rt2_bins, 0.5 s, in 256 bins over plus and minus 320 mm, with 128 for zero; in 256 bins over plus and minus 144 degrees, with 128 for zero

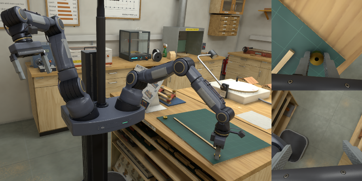R 256 -390 440, 35 20 -91, 50 -86 0, 110. L 595 365 24, 0 0 -100, 52 -86 0, 28. Base. Camera 1159 -488 675, -80 50 -33, 51 86 4

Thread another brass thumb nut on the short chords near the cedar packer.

0 128 128 128 128 128 128 0 126 129 138 128 128 129 216 128 128 128
